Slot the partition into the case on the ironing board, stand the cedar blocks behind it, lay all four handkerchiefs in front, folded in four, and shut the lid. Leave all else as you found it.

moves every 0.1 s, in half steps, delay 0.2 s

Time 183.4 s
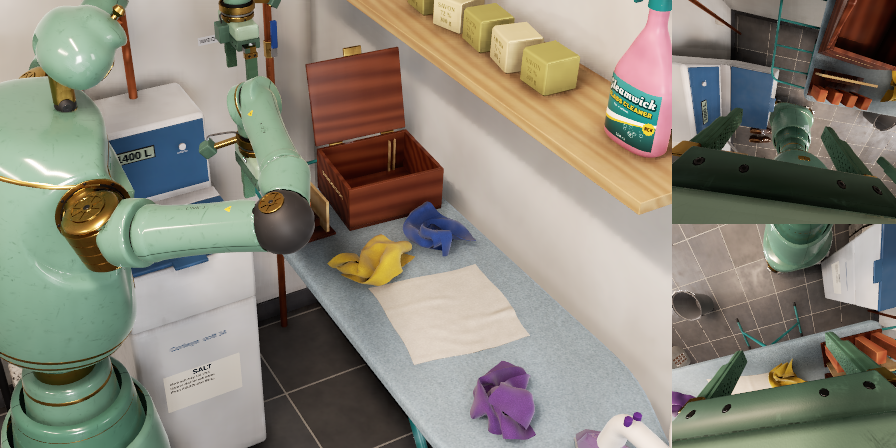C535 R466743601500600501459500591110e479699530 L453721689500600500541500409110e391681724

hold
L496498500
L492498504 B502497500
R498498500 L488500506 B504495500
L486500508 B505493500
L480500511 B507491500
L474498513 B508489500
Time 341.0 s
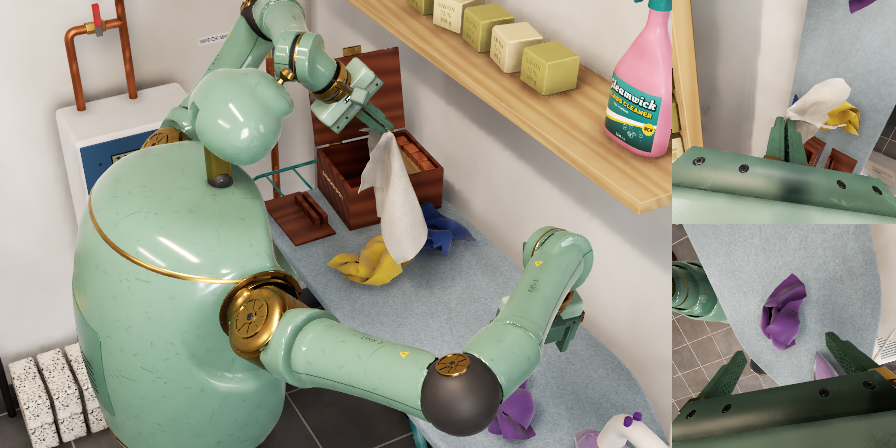C535 R569750514494598520595500531110e533698443 L522701599563573526432568473002e469673654

L515504466500496500500e523490465
L513504470e519492469
L508502482500498500500e512496482
L502500494
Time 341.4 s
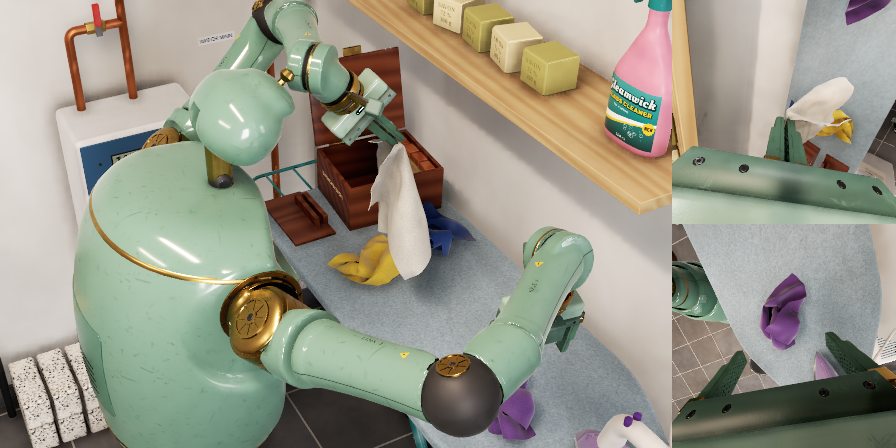C535 R569750514494598520595500531110e533698443 L526702592562574527432567471002e475671646

hold
hold
hold
hold
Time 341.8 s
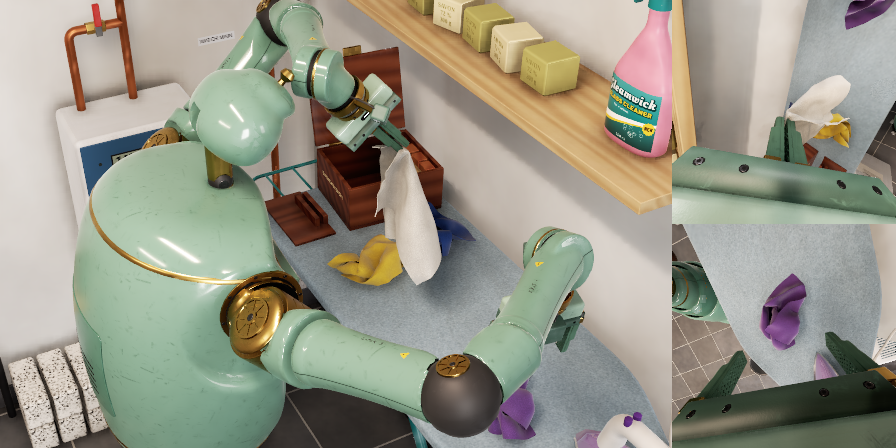C535 R569750514494598520595500531110e533698443 L527702589561574528432567470002e476670644

hold
hold
L498500500
hold
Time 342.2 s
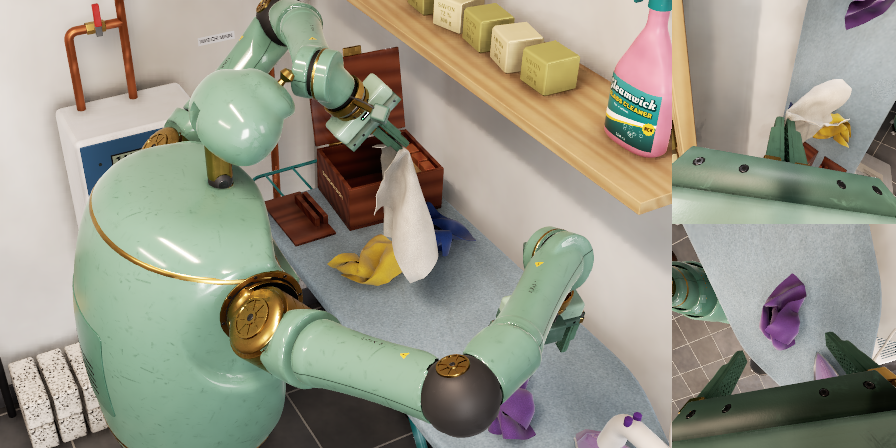C535 R569750514494598520595500531110e533698443 L527702589561574528432567470002e476670644

R500500500e498492500 Le502498502
Re498484500 Le504494502
R498500500e498480500 L498500500e504490502
Re498480500 Le504490502
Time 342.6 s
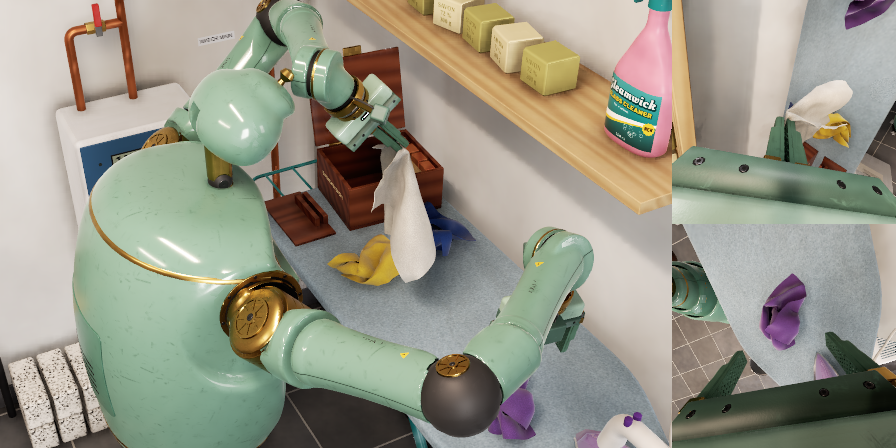C535 R569750514493598520595500531110e533698443 L527702589561574528432567470002e476670644

Re498476502 L500502500498500500500e504490504
Re498472502 Le504488502
Re498470502 Le504486502
Re498470502 Le504486502
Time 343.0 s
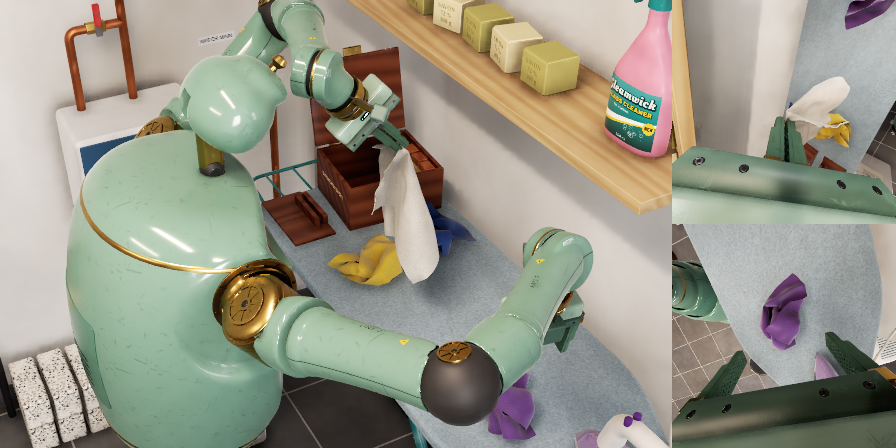C535 R569750514493598520595500531110e533693443 L527702589561574528433567470002e477668644

Re498468504 Le504486502
Re498466504 L498500500e504486500
R498500500e500468504 Le504486500
Re500468504 L498498498e504486500
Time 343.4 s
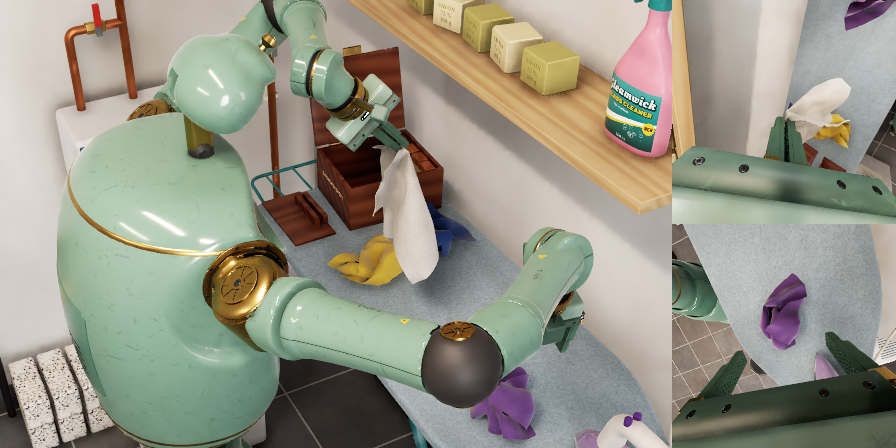C535 R569750514493598519595500531110e533687444 L527702589562574528433567470002e478665645

Re500468506 L498498498e504486500
Re500470506 Le504488500
R500498500e500472506 Le502488500
R498498500e500476504 L498498500e502490500
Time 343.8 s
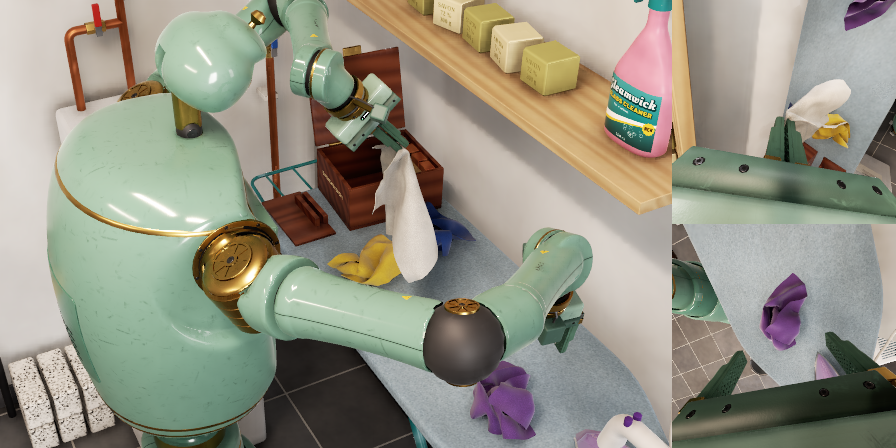C535 R569750514493598519595500531110e533680446 L527702589561574528433567470002e478662645

Re500480504 Le502492500
R500496500e500482504 Le502492500
Re500488502
R498496500
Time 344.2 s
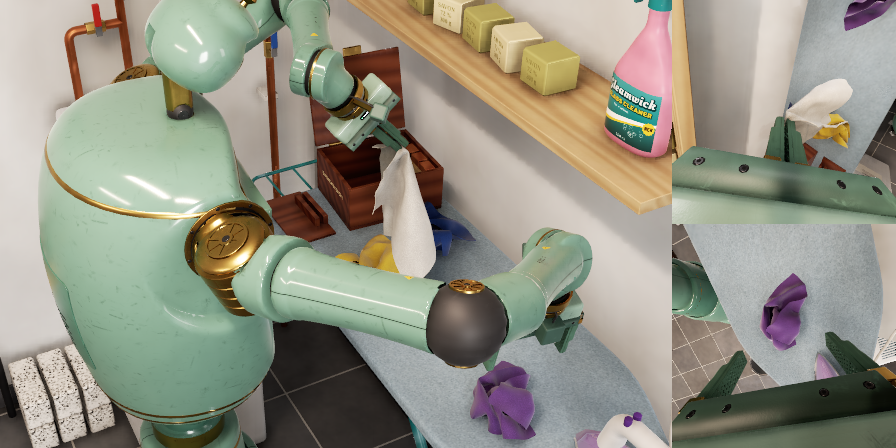C535 R569750514493598520595500531110e533674447 L527702589562574528433567470002e479660645

L498498500
hold
hold
hold
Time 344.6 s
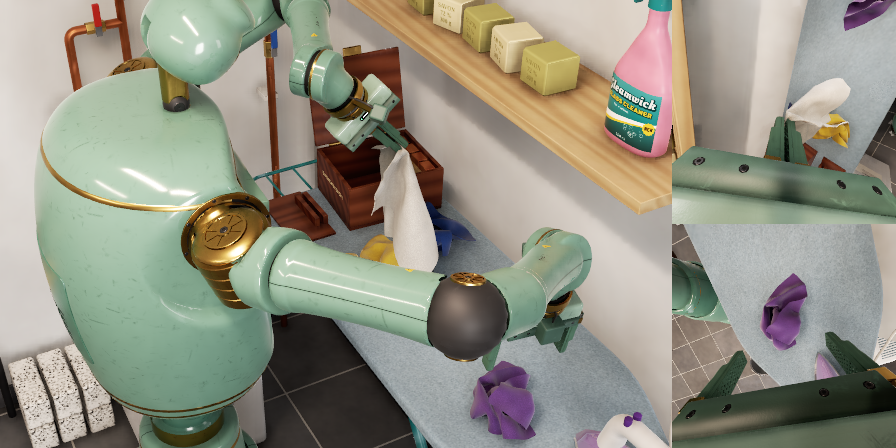C535 R569750514494598519595500531110e533673447 L527703589561574528433567470002e479659645

R500498500
hold
hold
hold
R498498502502500500500
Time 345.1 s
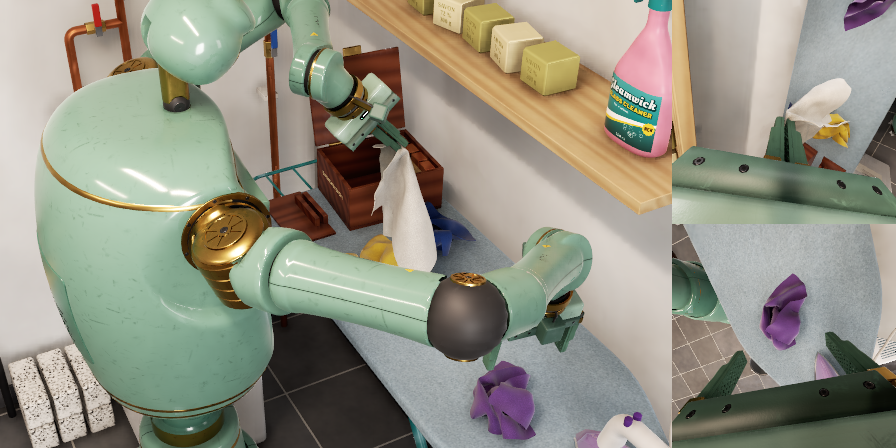C535 R569749514494598520595500531110e533673447 L527702589562574528433567470002e479659645

R492496506508500502500 L500502500496494504500
R486494512514500506495 L500506500494490506500
R482492514518500506500 L500506498492486506500
R482490516520502505497 L500506498490486506500
R480490519520502507500 L498508500490484508500
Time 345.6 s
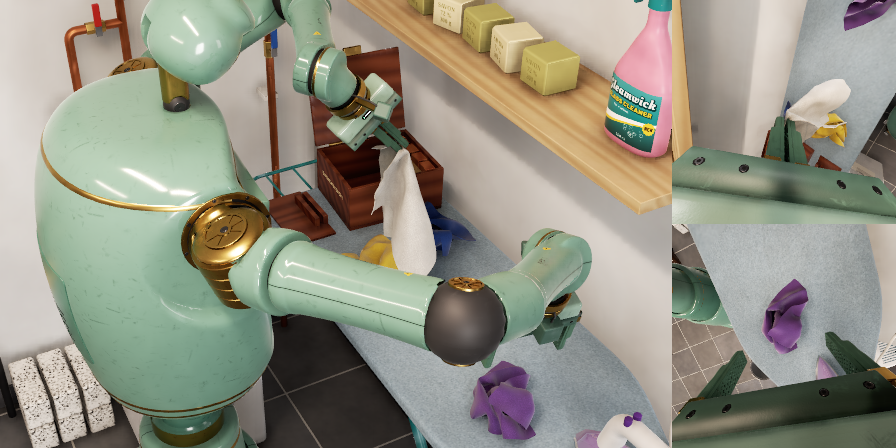C535 R568749515492597525595500531105e532674446 L527703589559576528432565466002e479658645

R479490521522502507495 L498510500490484510500
R477488523526502507500 L500510498488482510500
R475486525528502509496 L500510498488480510500
R473486527530500509500 L500510498488478512500
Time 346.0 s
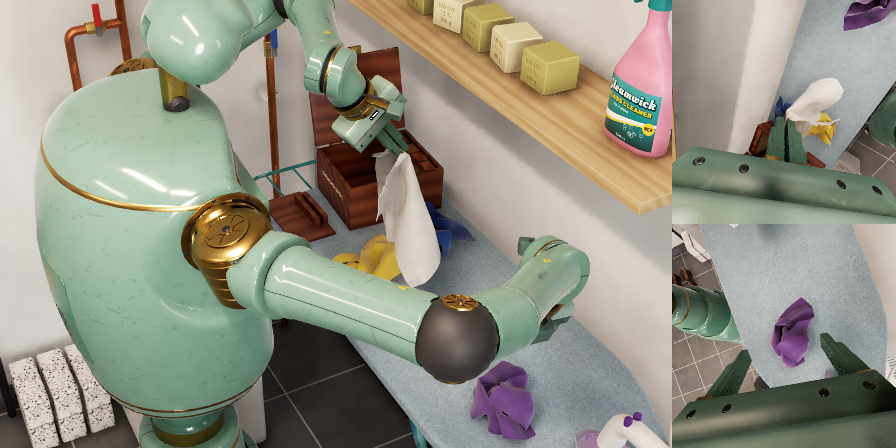C535 R564747519488591539595500530097e530677442 L527705589551581529433558454002e480657643

R471484529532500509495 L500512500486476512500
R471484529534502511500 L500514498484476512500
R469484529534502511495 L500512498484476512500
R469488531534502511500 L500512498484476512500
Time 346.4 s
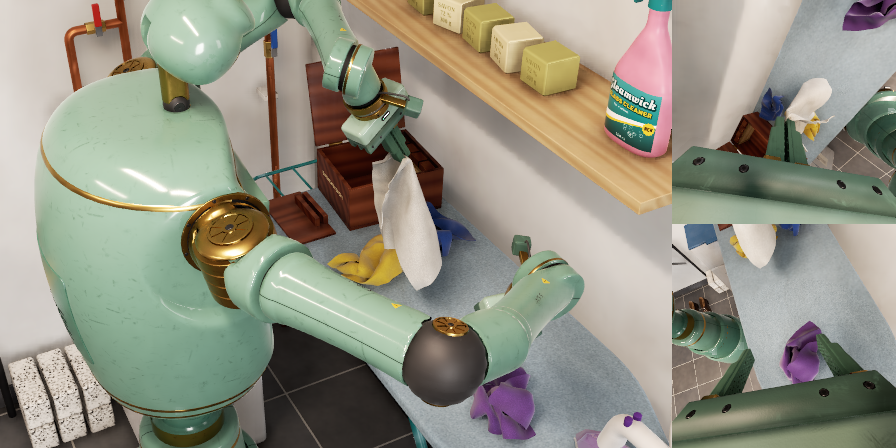C535 R558744525483580558596500529088e526681437 L527707589539588528438548438002e481656641

R469492531534502509496 L500512498484476514500
R469496531534502509500 L500514496484476514500
R471496529534502509496 L500512496486476512500e506508498
R473496527532502509500 L500510498488476510500e506512500
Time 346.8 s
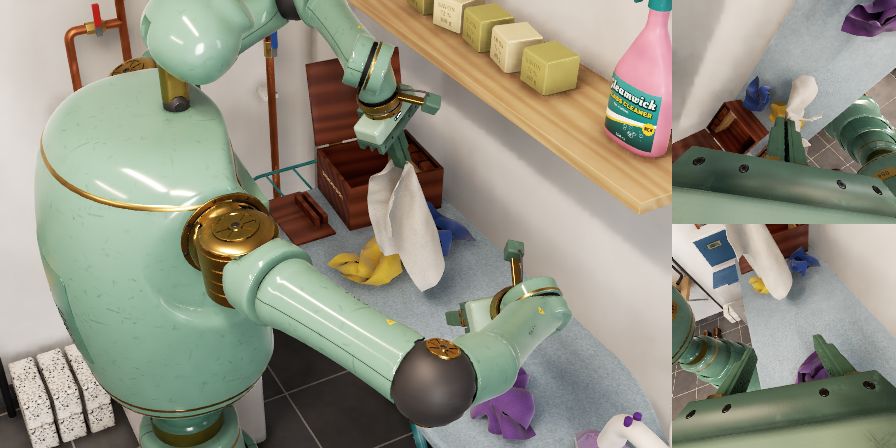C535 R552742531478562575596500528079e524686434 L527710588526594524446534423002e481657641

R475496525530502509496 L500508498488478510500e504512502
R477496523526502507500 L498510498488482510500e502508502
R481496521524502507500 L500508496488484508500
R480496517522502507500 L500508496490484508500
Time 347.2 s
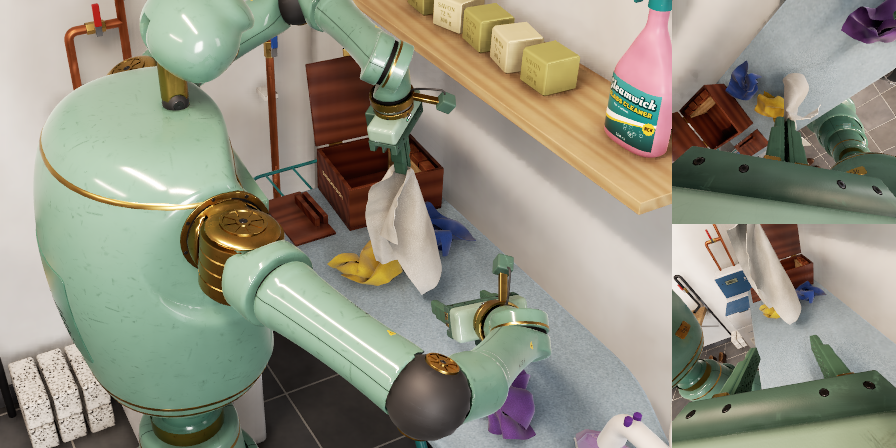C535 R546741537476541588596500527071e523690434 L527713588514597518458522412002e483659640

R482496514522502505495 L500506498490484508500
R482496516520502505500 L500504498492486508500
R484498514516500506500 L500506498492488506500
R490498508510500502500
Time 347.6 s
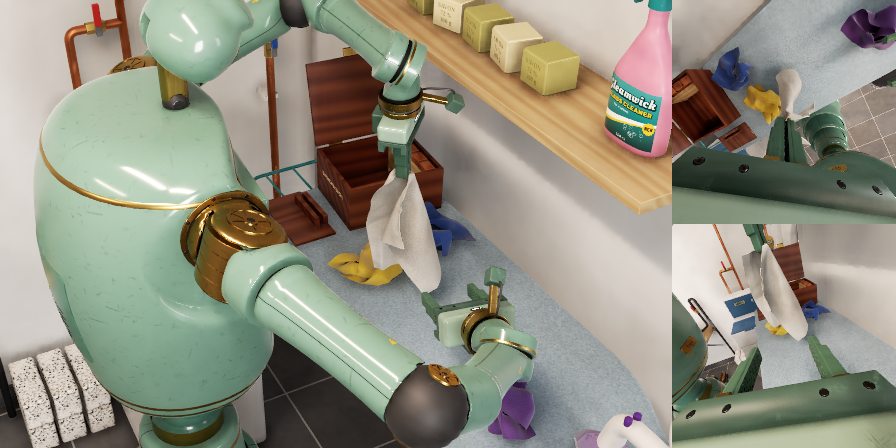C535 R543741541476525594597500525066e522695434 L528715587506599511468513406002e483660640

R496498502
L498498500500500500500
hold
hold
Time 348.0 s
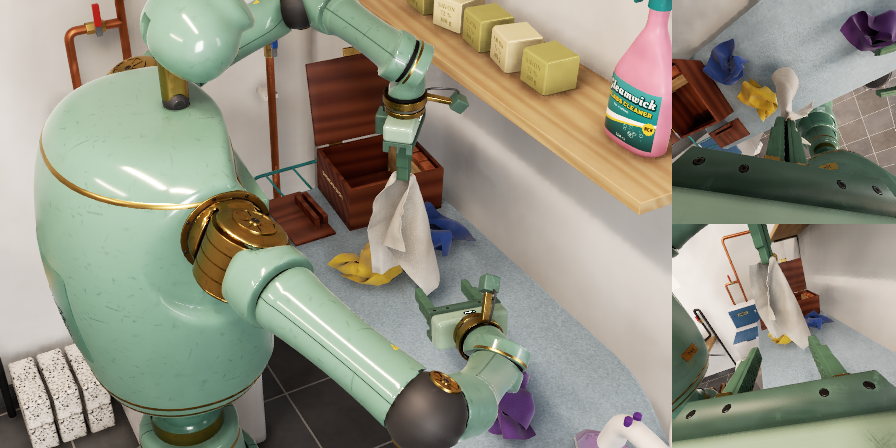C535 R541741543475517595597500525066e522697435 L528716587502600508473508404002e483661641

hold
hold
hold
hold
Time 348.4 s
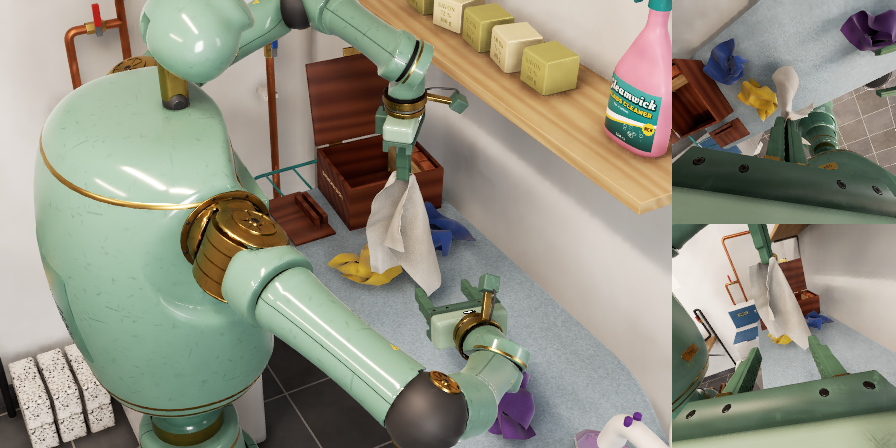C535 R541740543475517595597500525066e522697435 L528716587502600508473508404002e483661641

hold
hold
hold
hold
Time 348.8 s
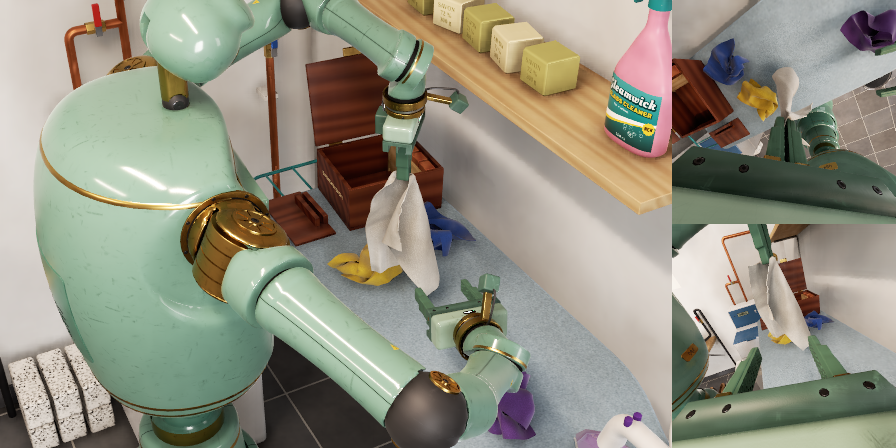C535 R541740543475517595597500525066e522697435 L528716587502600508473508404002e483661641

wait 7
R496504510500498500497
R495508522500496500494
R493510530500496500500
R493512534500494500495
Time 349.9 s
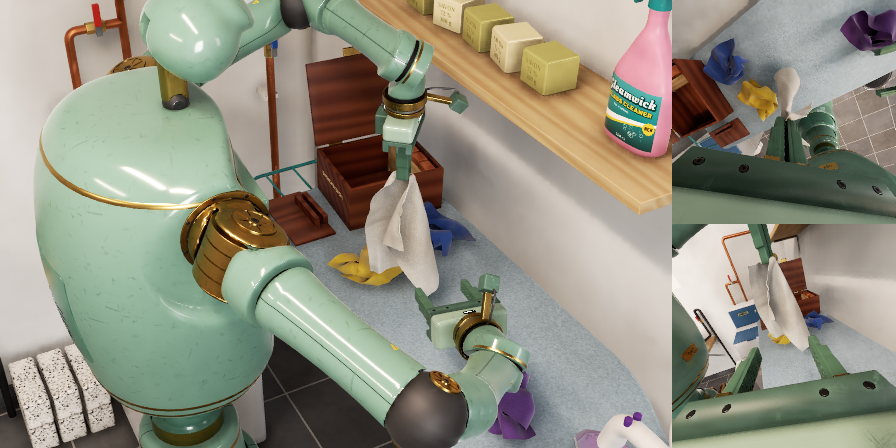C535 R540741544475517595597500525065e523697436 L528716587502600508473509404002e483661641

R491514540500492500500
R491516544500492500496e529514539
R491518544500494500500e527514541
R489518544500494500496
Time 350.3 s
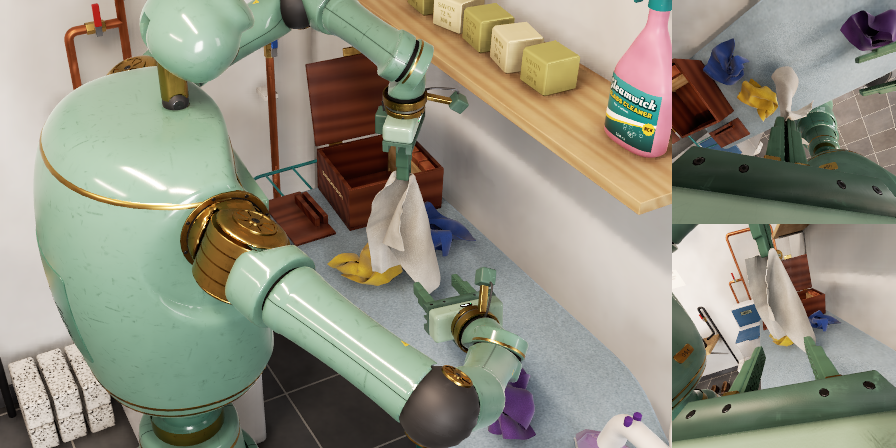C535 R539744551470517594595500530055e527701442 L528716587502600508473509404002e483661641

R489516540500494500500
R491514536500494500497
R495512530500494500500
R495510526
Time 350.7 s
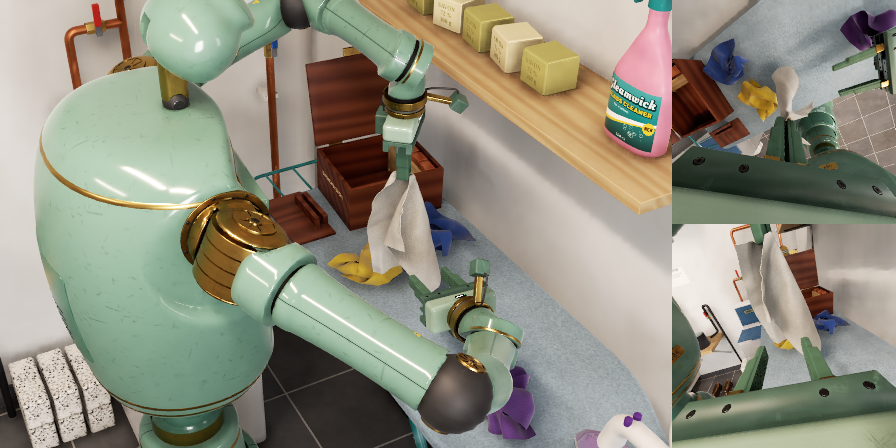C535 R537747560466517592594500535047e533704450 L528716587502600508473509404002e483661641

R496504514498498500500
R498500504
hold
hold
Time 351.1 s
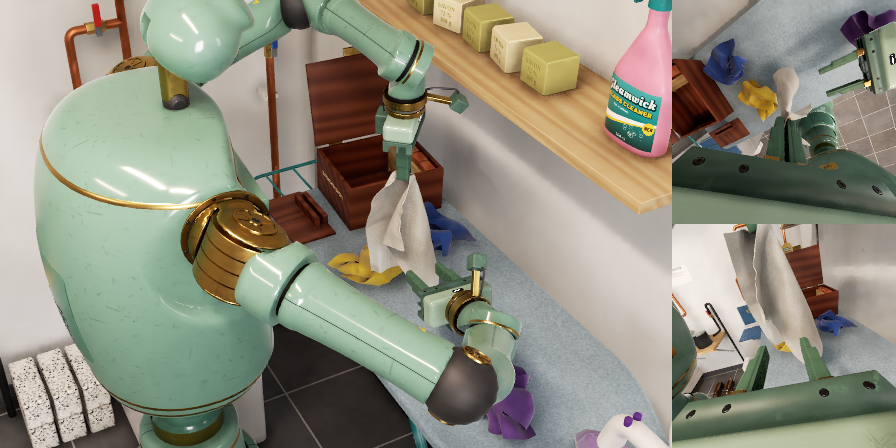C535 R536750566463517591593501538044e535707456 L528716587502600508473508404002e483661641

hold
hold
hold
hold
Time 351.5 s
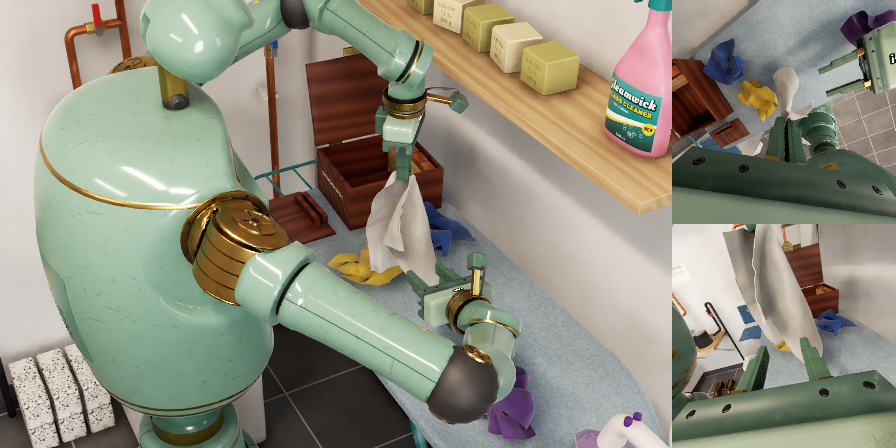C535 R536750566463517591593501538044e535706456 L528716587502600508473508404002e483661641

hold
R492490502502500500497
R484480504502500498494
R478474505
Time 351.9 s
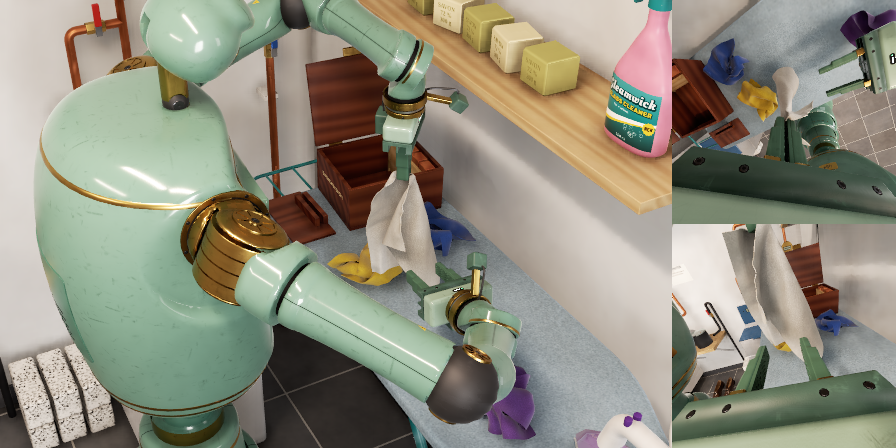C535 R536749566463517591593501538043e535706456 L528716587502600508473508404002e483661641

R476470507
R476472507
R480476505
R488486502
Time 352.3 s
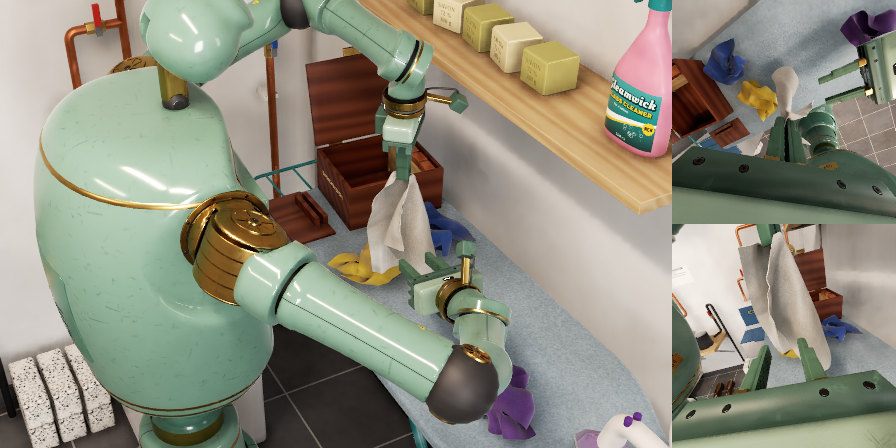C535 R532744567463517591593500538038e535705454 L528716587502600508473508404002e483661641

R496496500500500500497
hold
hold
hold
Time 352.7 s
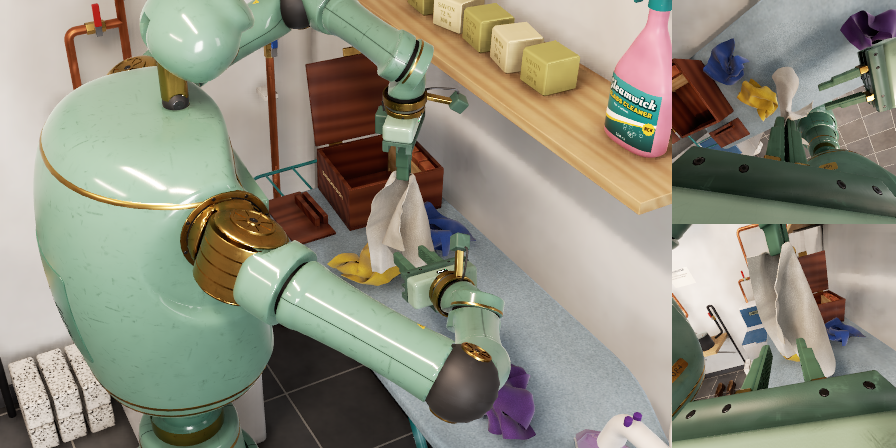C535 R530742568463517591593500538035e535703453 L528716587502600508473508404002e483661641

R498498500
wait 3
R496502508496498498500
R492502514490494496500
R489504520484492492500
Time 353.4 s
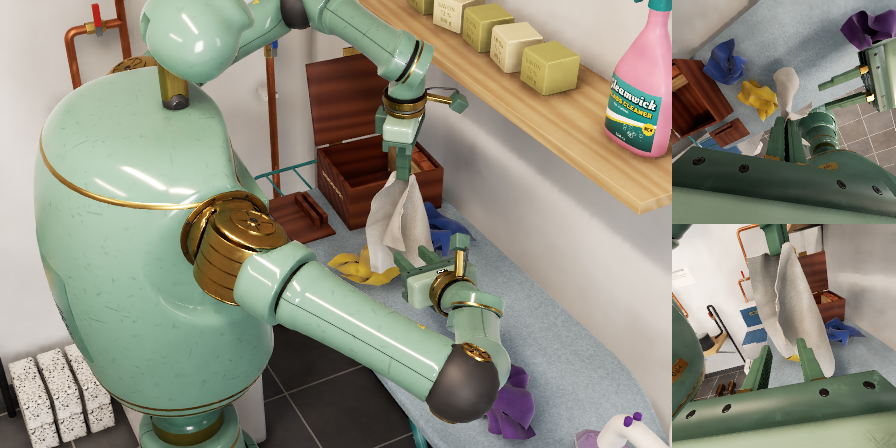C535 R530742568463517591593500538035e534703453 L528716587502600508473508404002e483661641

R487506524482492490497
R485504526482492490500e527456541
R485504524482492492500e527450547
R489504520484492492500e521456541
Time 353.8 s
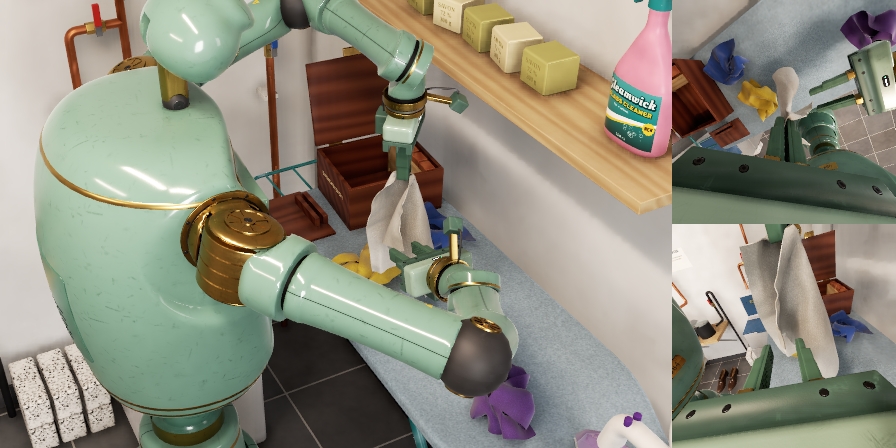C535 R527743572459529586590499543032e539698459 L528716587502600508473509404002e483661641

R490504516486494494500
hold
hold
R498498498500500498500
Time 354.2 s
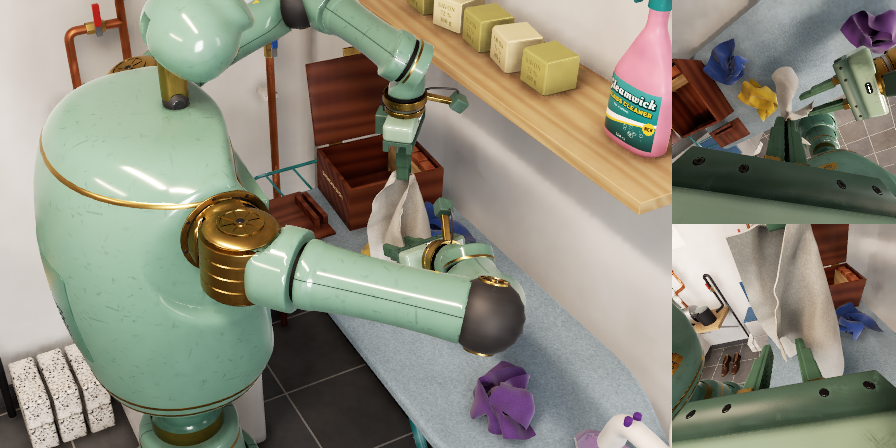C535 R525744577457540581588500547032e543690467 L528716587502600508473508404002e483661641

hold
hold
hold
R500500500
hold
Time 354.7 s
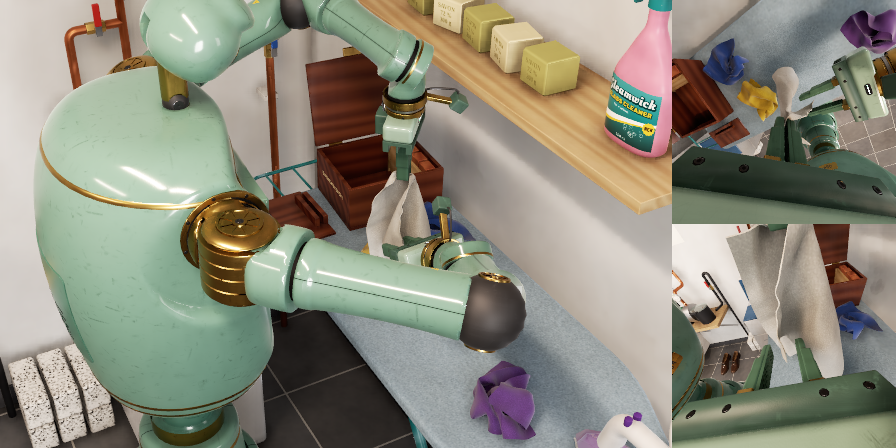C535 R525744577457541581588500547032e543689468 L528716587502600508473508404002e483661641

hold
hold
hold
R498500500500500500468
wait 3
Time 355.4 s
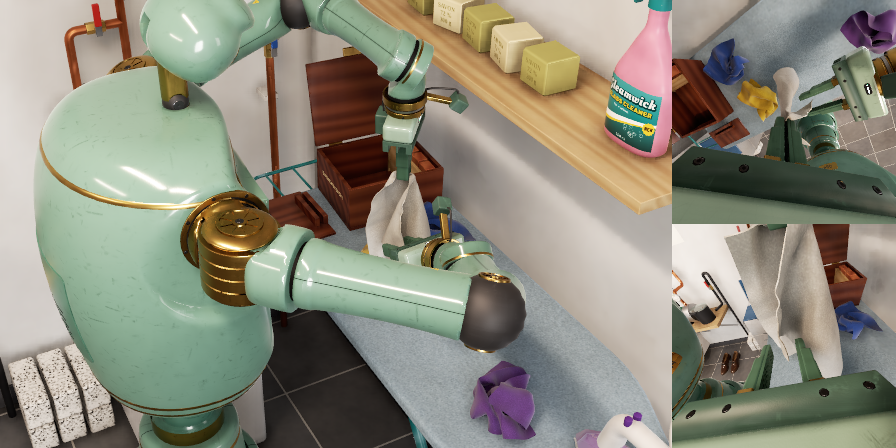C535 R525744577457541581588500547032e543689468 L528716587502600508473508404002e483661641

hold
R500498500
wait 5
R504496492496500498500 L500500498500504500500
R508492484492500496500 L500502498500510500500
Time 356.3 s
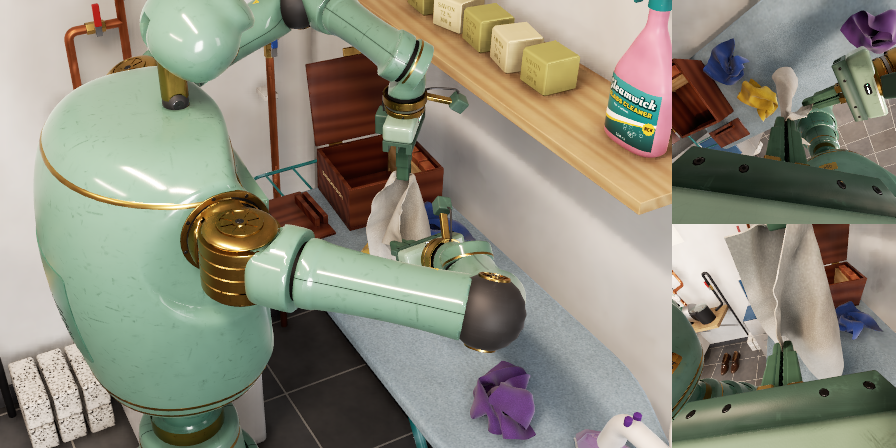C535 R525744577457541581588500547002e543689468 L528716587502600508473508404002e483661641

R510490482490500494500 L500502496498514500500
R511488480488502494500 L500502496498514502500
R513486478486502494500 L500502496498516502500
R513486476486502492500 L500504496498518500500
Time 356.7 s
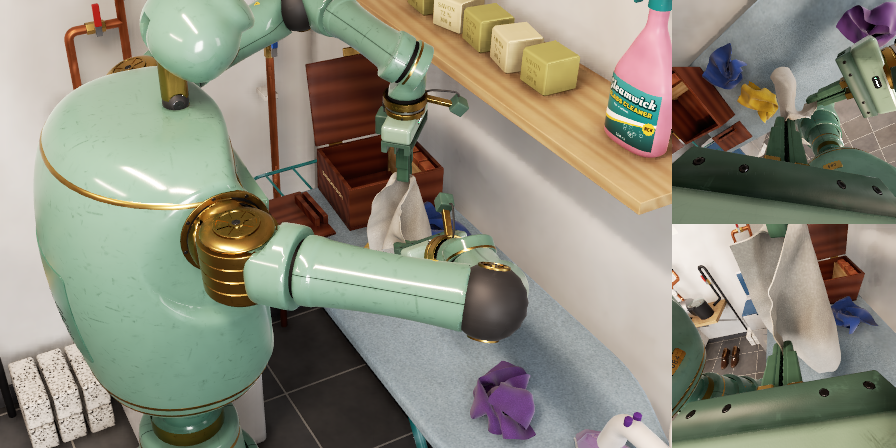C535 R527742574459546578588500547002e543684467 L528716586503600507466508406002e483662641

R515486474486502492500 L500504496498520500500
R515484472484500492500 L498504496498520502500
R517484470482500490500 L500504496498522502500
R519482467480502491500 L500506496498524500500
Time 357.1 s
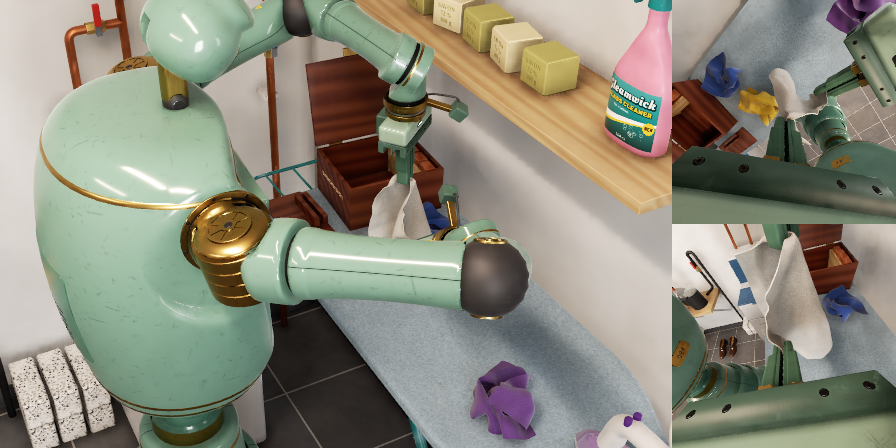C535 R530739568462556574589500545002e542674466 L528717586502600506453506412002e484665641

R519480469480502491500e484442498 L500506494498524500500
R517478474480502491500e484450500 L500506494498526502500
R517476476478502491500e484452504 L500504494498526502500
R517474478478500491500e484452506 L500504494498526500500
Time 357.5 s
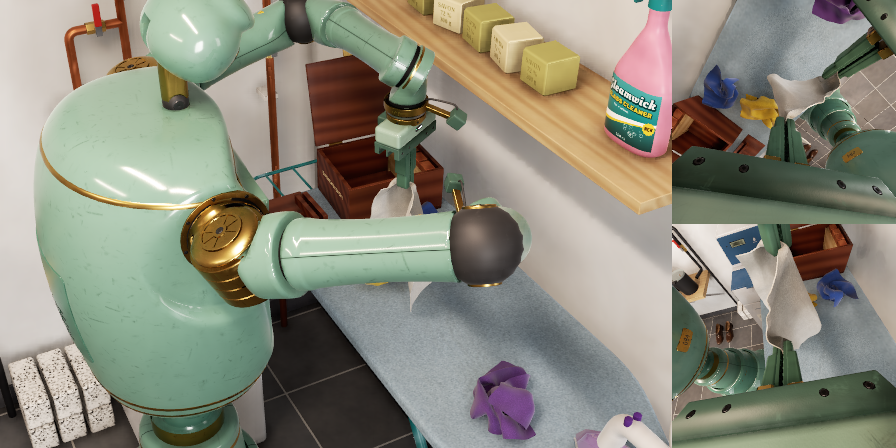C535 R534735562468568566590500544002e539662465 L528719585502600504438504421002e485668641

R515476478480500491500e486462508 L500506494498526500500
R515478480480502491500e486466504 L500506496498524502500
R515478480480502491500e488474504 L500506496500522502500
R514478482482500490500e490480502 L500504496500522500500
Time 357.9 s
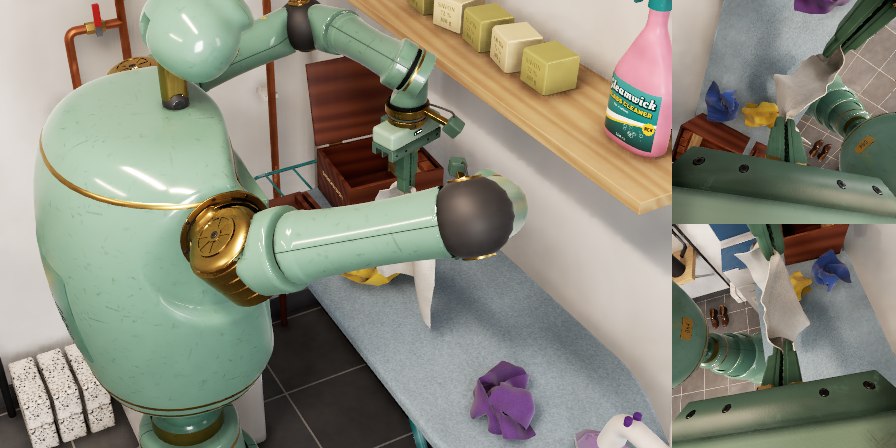C535 R538730557473579555590501543002e536653466 L529720583502600502424503435002e486672641

R512480484484500492500e490480504 L500504496498520500500
R512482486486502492500e490480506 L498504496498518502500
R512484486486502494500e492482504 L500504496498516502500
R510484486488500494500e494486506 L500502496498514500500
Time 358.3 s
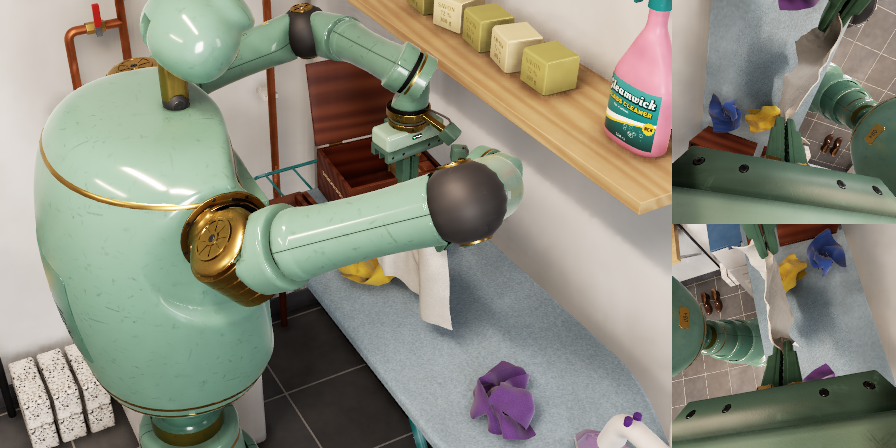C535 R541726553479587545591500542002e533648466 L529721583501600501415501447002e486675641

R508484488488500494500e494488502 L500502496500514500500
R508486490490502494500e494490502 L498502498500514500500
R506492494
R502498496498500500500
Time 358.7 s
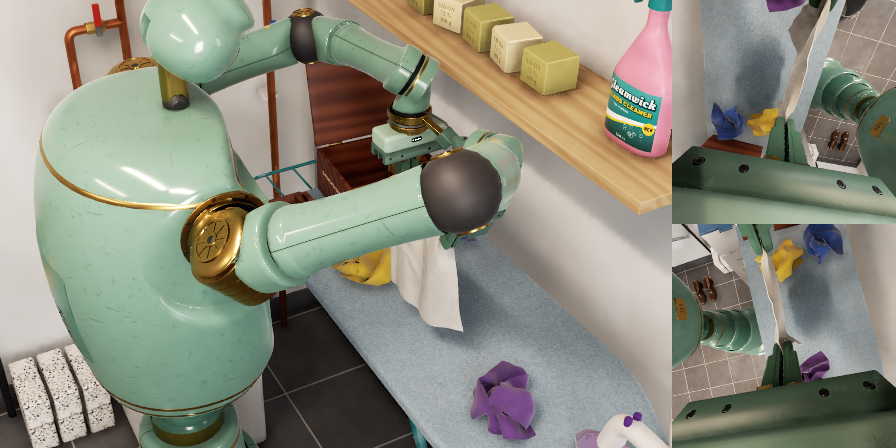C535 R543723550483591537591500541002e532645467 L529722582500600500410500457002e487677640

L500500500
hold
R498498500
hold
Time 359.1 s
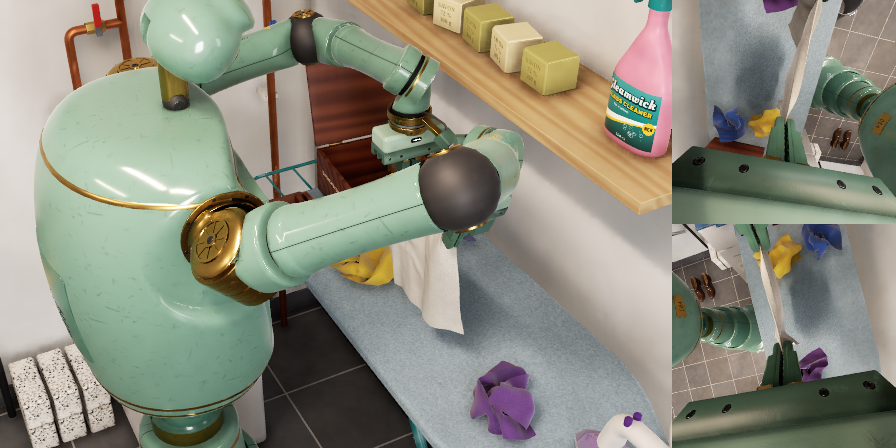C535 R543722549483592536591500541002e532644467 L529722582500600500409500459002e487677640

hold
hold
hold
hold
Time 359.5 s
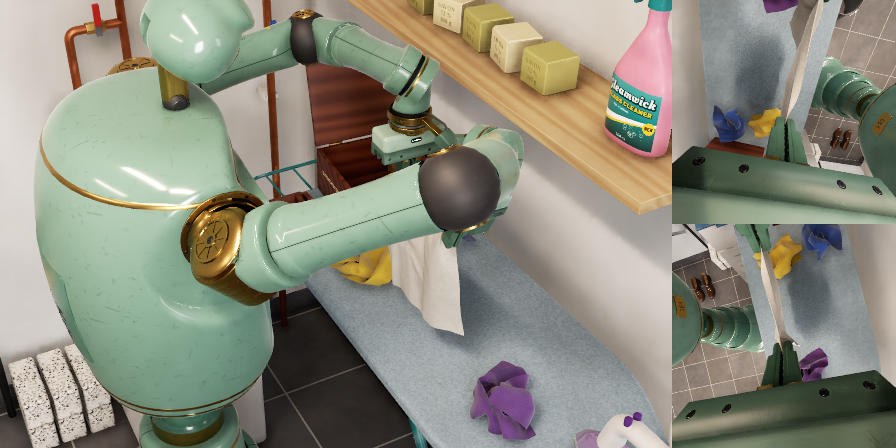C535 R543722550483592536591500541002e532644467 L529722582500600500409500459002e487677640

hold
hold
hold
hold
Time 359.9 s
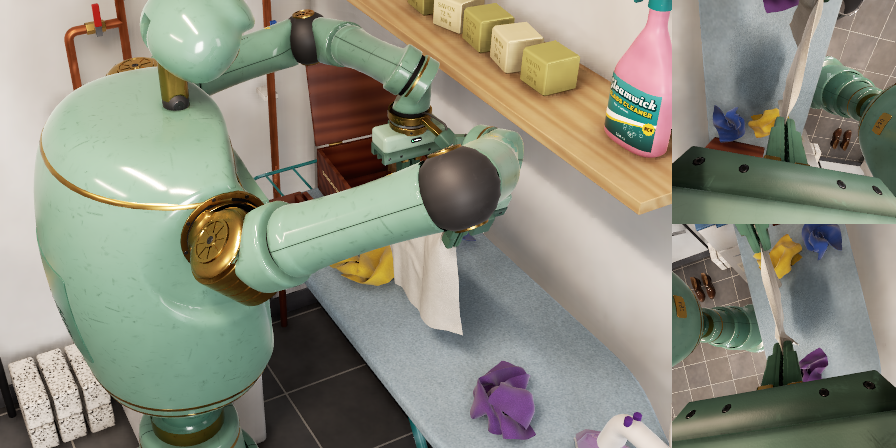C535 R543722549483592536591500541002e532644467 L529722582500600500409500459002e487677640

hold
hold
hold
hold
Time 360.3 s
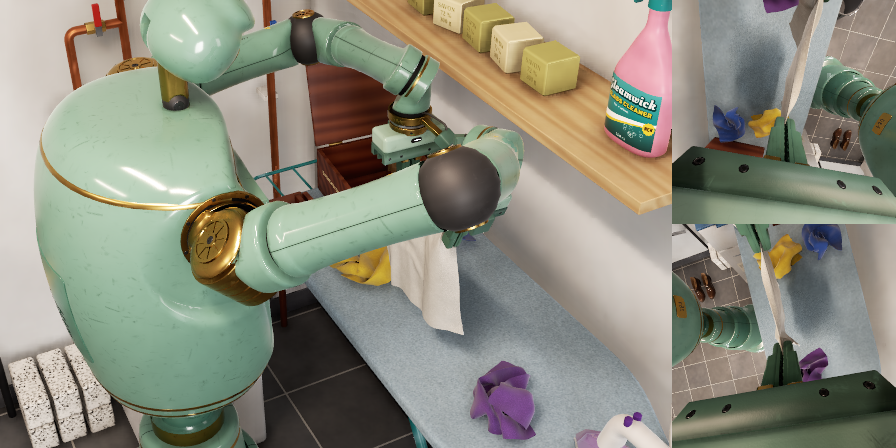C535 R543722549483592536591500541002e532644467 L529722582500600500409500459002e487677640

R492508496 L492508498
R486514494e504512492 L486516494
R484518492e506518488 L484520494
R482518492e506518488 L484520492
R482520492e508522486 L482520492
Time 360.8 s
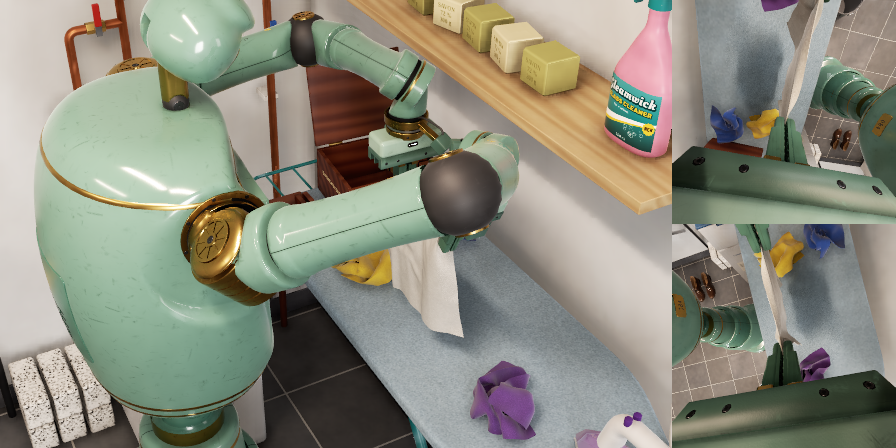C535 R542724549483592535591501541002e532645466 L527724581500600500409500459002e487678641

R480522493e508524484 L480522493
R480524493e508526486 L480526493
R484524492500500498500e510532488 L482528492500502502500
R498528500e514534494 L496528498
